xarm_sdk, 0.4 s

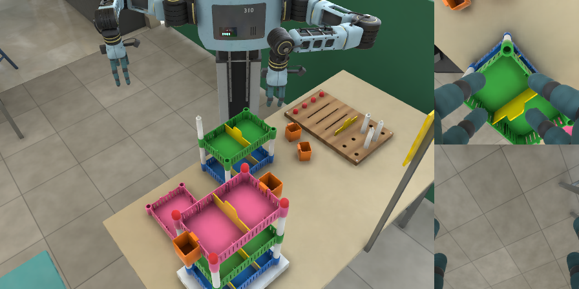R 232 -450 324, 0 0 -100, 98 22 0, 112, tips 19 -66 131, 19 66 131, -19 66 131, -19 -66 131. L 403 113 320, -1 -3 -100, 100 -1 -1, 35, tips 18 26 131, 19 -26 131, -19 -26 131, -19 26 131. Base. Camera 1372 -21 1144, -67 -5 -74, -2 100 -5
right.set_servo_cartesian([232.5, -450.3, 324.1, 179.9, -0.2, 102.5])
right.set_gripper_position(850)
right.move_thumb(18.6, -65.9, 131.2)
right.move_index(18.6, 65.7, 131.2)
right.move_middle(-18.6, 65.7, 131.2)
right.move_ring(-18.6, -65.7, 131.2)
left.set_servo_cartesian([403.4, 113.0, 319.9, -179.6, 1.6, 89.5])
left.set_gripper_position(270)
left.move_thumb(18.3, 25.8, 131.1)
left.move_index(18.6, -25.8, 131.2)
left.move_middle(-18.6, -25.6, 131.1)
left.move_ring(-18.6, 25.7, 131.2)
base.move(0.0, 0.0, 0.0)

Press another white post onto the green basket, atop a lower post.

right.set_servo_cartesian([232.6, -450.4, 324.1, 179.9, 0.0, 102.5])
left.set_servo_cartesian([391.4, 239.8, 277.8, -179.3, 1.2, 112.2])
left.set_gripper_position(275)
left.move_index(18.6, -26.1, 131.3)
left.move_middle(-18.6, -25.0, 131.2)
left.move_ring(-18.6, 25.0, 131.4)
base.move(0.1, 0.0, 0.0)
